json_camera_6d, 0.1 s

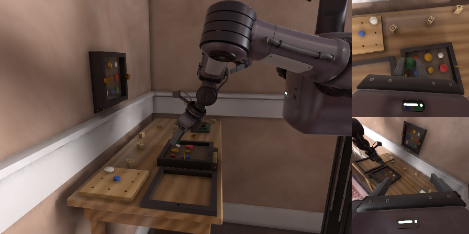R 235 -245 1102, -87 43 -24, -45 -51 73, 110. L -1 82 833, -50 76 42, 40 -22 89, 30. Base. Camera 383, 0 -97 -25
{"right": {"position": [0.235, -0.245, 1.102], "rotation": [-0.196, -0.746, -0.637, -0.452, -0.507, 0.734], "gripper": 0.110}, "left": {"position": [-0.001, 0.082, 0.833], "rotation": [-0.767, -0.611, 0.197, 0.405, -0.222, 0.887], "gripper": 0.030}, "base": [0.000, 0.000, 0.000]}

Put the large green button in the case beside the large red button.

{"right": {"position": [0.235, -0.245, 1.102], "rotation": [-0.195, -0.746, -0.637, -0.453, -0.508, 0.733], "gripper": 0.110}, "left": {"position": [0.036, 0.073, 0.869], "rotation": [-0.752, -0.618, 0.230, 0.444, -0.216, 0.869], "gripper": 0.001}, "base": [0.000, 0.000, 0.000]}
